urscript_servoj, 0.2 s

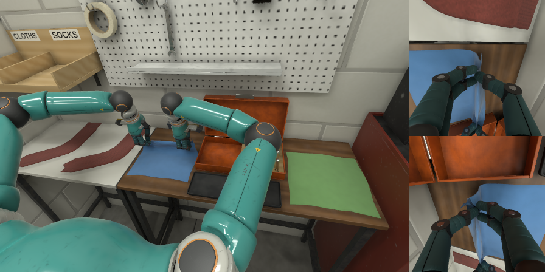R joints 123 50 -70 95 -98 92 75, 591 -62 63, 30 -2 -95, -95 6 -30, 0, tips 0 -6 143, 12 7 145, -12 7 145. L joints 142 61 -99 99 -84 71 63, 596 113 64, 31 -2 -95, 95 -7 31, 0, tips 0 5 142, 12 -7 144, -12 -6 145. Torso joints 317. Base. Camera -34 -280 596, 77 18 -61, 17 -98 -7
servoj([2.1489, 0.8805, -1.2301, 1.6593, -1.7182, 1.6075, 1.3172]) # right
rq_move(255) # right
set_thumb([0.000, -0.006, 0.143]) # right
set_index([0.012, 0.007, 0.145]) # right
set_middle([-0.012, 0.007, 0.145]) # right
servoj([2.4709, 1.0646, -1.7357, 1.7280, -1.4639, 1.2391, 1.0970]) # left
rq_move(255) # left
set_thumb([0.000, 0.005, 0.142]) # left
set_index([0.012, -0.007, 0.144]) # left
set_middle([-0.012, -0.006, 0.145]) # left
set_torso([0.317])
set_base([0.000, 0.000, 0.0000])

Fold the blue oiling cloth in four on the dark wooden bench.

servoj([2.1622, 0.9208, -1.2501, 1.7972, -1.7613, 1.5901, 1.4214]) # right
set_thumb([0.000, 0.003, 0.138]) # right
set_index([0.012, -0.001, 0.142]) # right
set_middle([-0.012, -0.001, 0.141]) # right
servoj([2.4966, 1.1161, -1.7462, 1.8631, -1.5506, 1.2062, 1.2089]) # left
set_thumb([0.000, -0.003, 0.138]) # left
set_index([0.012, 0.000, 0.141]) # left
set_middle([-0.012, 0.001, 0.141]) # left
set_base([0.000, 0.000, 0.0001])
